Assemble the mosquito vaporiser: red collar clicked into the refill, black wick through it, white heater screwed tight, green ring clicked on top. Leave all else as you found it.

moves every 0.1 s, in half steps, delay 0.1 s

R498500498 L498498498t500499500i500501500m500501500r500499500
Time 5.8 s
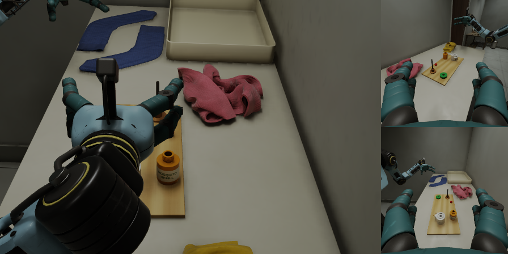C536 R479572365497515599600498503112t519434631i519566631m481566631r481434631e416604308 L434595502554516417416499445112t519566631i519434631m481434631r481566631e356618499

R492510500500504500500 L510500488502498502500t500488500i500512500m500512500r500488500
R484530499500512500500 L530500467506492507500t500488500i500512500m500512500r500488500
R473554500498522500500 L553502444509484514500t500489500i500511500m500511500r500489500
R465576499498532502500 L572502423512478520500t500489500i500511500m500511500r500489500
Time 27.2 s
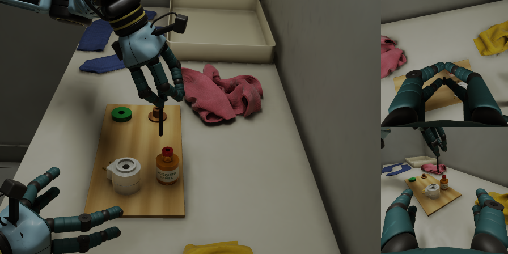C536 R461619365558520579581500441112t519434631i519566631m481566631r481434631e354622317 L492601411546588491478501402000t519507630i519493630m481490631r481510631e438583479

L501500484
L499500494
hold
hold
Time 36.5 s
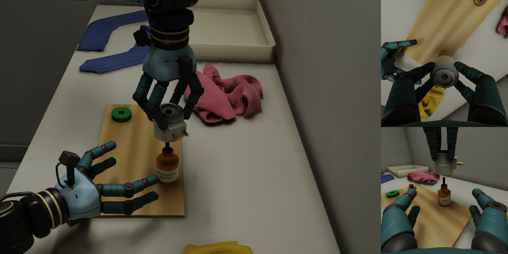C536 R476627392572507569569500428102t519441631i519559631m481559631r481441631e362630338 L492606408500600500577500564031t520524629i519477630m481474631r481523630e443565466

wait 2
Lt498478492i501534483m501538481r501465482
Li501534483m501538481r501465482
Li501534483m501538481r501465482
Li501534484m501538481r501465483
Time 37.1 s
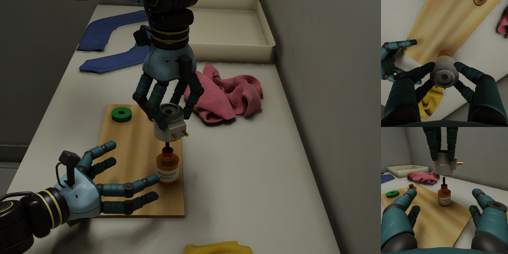C536 R476627392572508569569500428102t519441631i519559631m481559631r481441631e362630338 L492606408500600500577500564031t519524630i519477630m481474631r481523630e443565466

Li501534484m501538481r501465483
Li501534484m501538481r501465483
Li501534484m501538481r501465483
R500502502t500505500i500495500m500495500r500505500 L498500500i501534484m501538481r501465483
R511510514 L498510500i502534484m501538481r501465483
R527520529t500505500i500495500m500495500r500505500 L496522499498500498500i502534484m501538481r502465483
R543528546t500505500i500495500m500495500r500505500e550510532 L498526498i502534484m502538481r502465483
R554530554t500505500i500495500m500495500r500505500e559508538 L498526500i502534484m502538481r502465483
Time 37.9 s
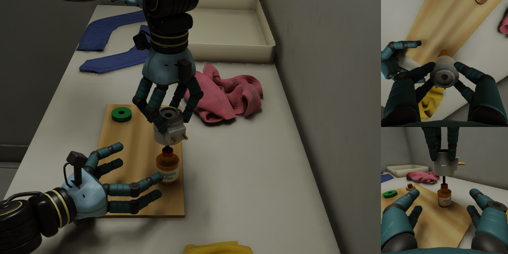C536 R479629395572507569569500428091t519447631i519554631m481554631r481446631e364630339 L492608408501600499577500564031t519524630i519477630m481474631r481523630e443566466

R555524556i500495501m500495501r500505501e562504540 L498530502i502534484m502538481r502465483
R549516549500500500500t500513501i500481501m500481501r500519501e557500535 L498536500i502534484m502538481r502465483
R535510538t500506500i500492500m500492500r500508500 L496536501i502534484m502538481r502465483
R523504524t500497500i500503499m500503499r500497499 L496532501i502534484m502538481r502465483
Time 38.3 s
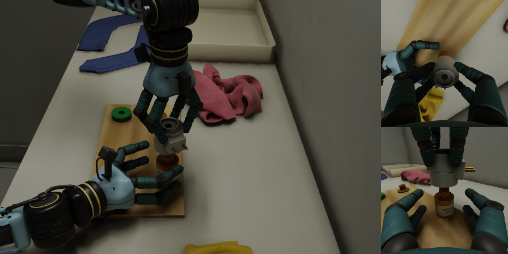C536 R489634405572507569569500428066t519458632i519540632m481540632r481460632e376631347 L492615408501600499577500564031t519524630i519477630m481474631r481523630e443570467

R511500512 L496524501i502534484m502538481r502465483
R503500505 L498520500i502534483m502538480r502465482
L498512500i502533484m502538481r502465483
Li502533483m502538481r502465482
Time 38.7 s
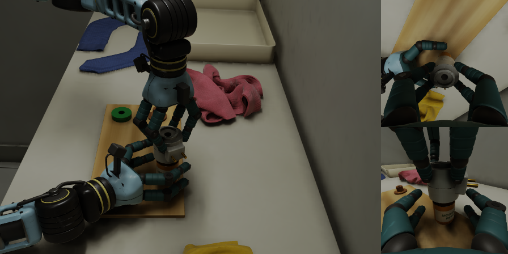C536 R491634407572507569569500428081t519451631i519548631m481548631r481452631e378631348 L492618408501600499577500564031t519524630i519477630m481474630r481523630e442571467

Li502533484m502537481r502465482
Li502533484m502537481r502465482
Li502533484m502537481r502465482
Rt500505500i500494500m500494500r500506500 Li502533484m502537481r502465482
Rt500511500i500488500m500488500r500512500 Li502533484m502537481r502465482
Rt500511500i500488500m500488500r500512500 Li502533484m502537481r502465482
